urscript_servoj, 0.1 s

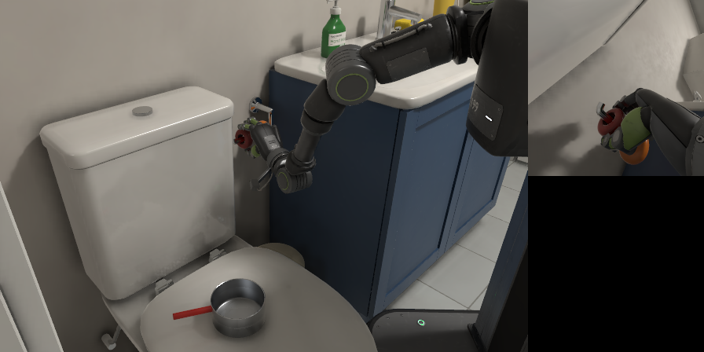R joints 74 5 -15 60 59 83 1, 526 -430 171, 52 -75 -40, 17 -37 91, 49, tips 16 17 113, 26 83 113, 7 83 114, -12 48 56, -26 45 51. Torso joints 606. Camera 434 637 674, 4 -86 -50, -100 -4 -1
servoj([1.2936, 0.0824, -0.2565, 1.0475, 1.0293, 1.4524, 0.0109])
rq_move(104)
set_thumb([0.016, 0.017, 0.113])
set_index([0.026, 0.083, 0.113])
set_middle([0.007, 0.083, 0.114])
set_ring([-0.012, 0.048, 0.056])
set_little([-0.026, 0.045, 0.051])
set_torso([0.606])

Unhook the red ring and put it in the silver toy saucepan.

servoj([1.4198, 0.0746, -0.2278, 1.1869, 0.9895, 1.3537, 0.1089])
rq_move(149)
set_thumb([0.018, 0.033, 0.110])
set_index([0.025, 0.075, 0.114])
set_middle([0.006, 0.078, 0.114])
set_ring([-0.012, 0.048, 0.055])
set_little([-0.025, 0.046, 0.051])
